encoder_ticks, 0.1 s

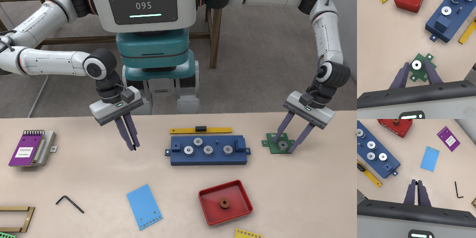R joints 89 29 -86 107 -106 82 -138, 493 -51 121, 32 13 -94, 58 -81 8, 9. L joints 62 84 -73 94 -78 60 -42, 465 437 32, 28 -30 -91, -73 -69 0, 48. Torso joints 382. Base. Camera 851 111 730, -59 -3 -81, 2 100 -5
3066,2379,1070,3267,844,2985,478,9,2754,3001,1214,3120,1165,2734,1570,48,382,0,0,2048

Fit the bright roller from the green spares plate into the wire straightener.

3066,2379,1070,3268,844,2986,478,0,2746,2998,1211,3118,1164,2723,1567,48,382,0,0,2048
